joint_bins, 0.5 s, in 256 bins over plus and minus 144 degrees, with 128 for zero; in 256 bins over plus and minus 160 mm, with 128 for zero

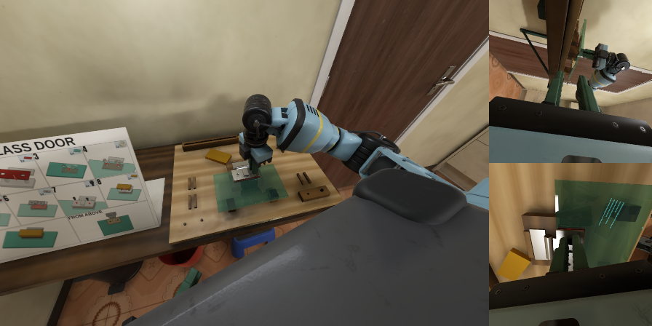R joints 79 43 -55 111 -109 108 145, 460 -224 943, 1 0 -100, -100 -5 -1, 8. L joints 20 51 -71 131 -93 -27 19, 268 45 886, 64 -77 0, 0 1 100, 24. Torso joints 451. Base. Head -27 48. Camera 157 -36 1364, 60 -30 -74, -45 -89 0

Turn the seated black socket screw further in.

127 128 129 128 128 129 140 55 128 128 128 128 128 128 128 55 128 128 128 128 128 128
